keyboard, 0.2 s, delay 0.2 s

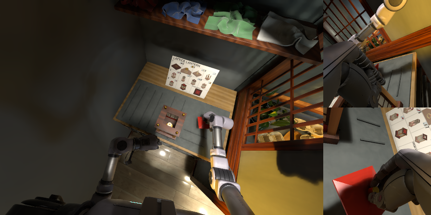R 357 888 225, 13 98 -11, -44 16 88, 8, tips 15 34 124, 21 58 125, 5 56 125, -12 43 55, -28 40 51. L -26 696 23, 35 94 -1, -93 34 -14, 0, tips 21 -44 80, 20 -47 125, 5 -44 74, -11 -40 66, -27 -37 60. Base. Camera 1023, 0 93 36, 100 0 0

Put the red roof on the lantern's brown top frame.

R> x8 B -37 37 0.0
